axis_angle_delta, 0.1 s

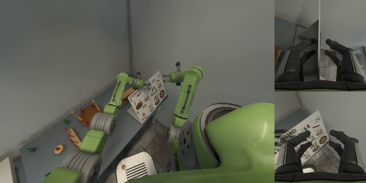R 517 -413 343, 70 -13 -71, -18 -98 0, 51, tips 18 -34 147, 18 34 147, -18 34 147, -18 -34 147. L 582 -273 229, 5 -79 -61, -75 -43 50, 27, tips 18 22 147, 18 -22 147, -18 -22 147, -18 21 146. Base. Camera 106 -26 811, 60 -19 -78, -31 -95 0

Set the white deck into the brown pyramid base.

right position: 0.0 0.0 0.0; rotation: -0.86 -0.51 -0.03 0.1; gripper: 5.2; thumb: 0.0 0.0 0.0; index: 0.0 0.0 0.0; middle: 0.0 0.0 0.0; ring: 0.0 0.0 0.0
left position: 0.7 0.4 1.3; gripper: 2.8; thumb: 0.0 0.0 0.0; index: 0.0 0.0 0.0; middle: 0.0 0.1 0.0; ring: 0.0 0.0 0.0
base: 0.0 0.0 0.0
